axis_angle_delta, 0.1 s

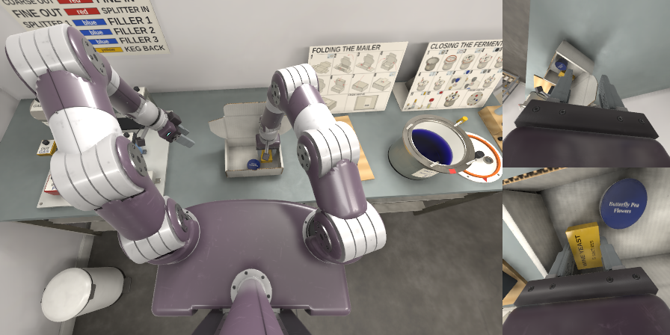R 444 -67 29, -1 -1 -100, -5 100 -1, 48. L 409 231 211, 8 -42 -90, 87 48 -15, 50. Base. Head 0 66. Camera 4 1 867, 40 0 -91, 0 -100 0

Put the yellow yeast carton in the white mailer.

right position: -0.1 0.1 -0.4; rotation: 0.08 -0.98 0.17 0.3; gripper: 4.3
left position: 0.0 0.0 0.0
base: 0.0 0.0 0.0
